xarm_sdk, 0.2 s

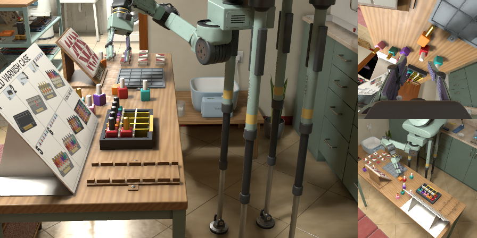R 601 54 140, 16 53 -83, -95 -16 -29, 50. Base. Camera 737 1594 562, -21 -89 -40, -97 23 1
arm.set_servo_cartesian([600.7, 53.8, 140.1, -161.0, 28.5, -71.2])
arm.set_gripper_position(356)
base.move(0.0, 0.0, 0.0)

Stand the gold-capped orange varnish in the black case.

arm.set_servo_cartesian([600.2, 38.3, 137.1, -163.3, 34.9, -79.4])
